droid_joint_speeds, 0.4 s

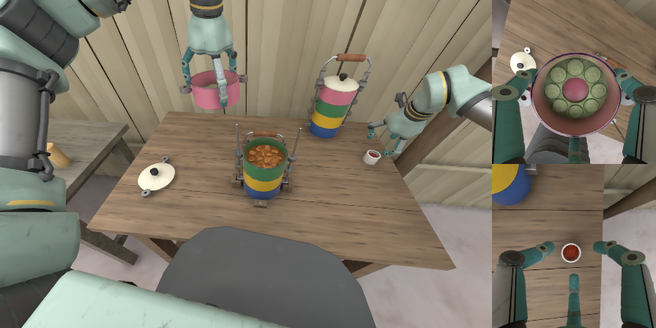R joints 90 44 -86 74 -132 94 -63, 662 -353 99, 34 -6 -94, -39 -92 -8, 68, tips 0 -42 147, 36 21 147, -36 21 147. L joints 117 31 -89 87 -127 133 -19, 533 189 302, 15 9 -98, 89 -45 10, 119, tips 0 70 147, 57 -31 147, -59 -32 147. Torso joints 255. Base. Head 12 48. Camera 104 16 509, 65 14 -75, 21 -98 0

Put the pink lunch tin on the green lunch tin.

[0.00, 0.00, 0.00, 0.00, 0.00, 0.00, 0.00, 0.52, 0.000, 0.000, 0.000, 0.000, 0.000, 0.000, 0.000, 0.000, 0.000, -0.01, -0.33, 0.28, 0.30, 0.10, -0.03, -0.06, 0.27, 0.000, 0.000, 0.000, 0.000, 0.000, 0.000, -0.003, 0.000, 0.001, -0.001, 0.000, 0.000, 0.000, 0.00, 0.00]
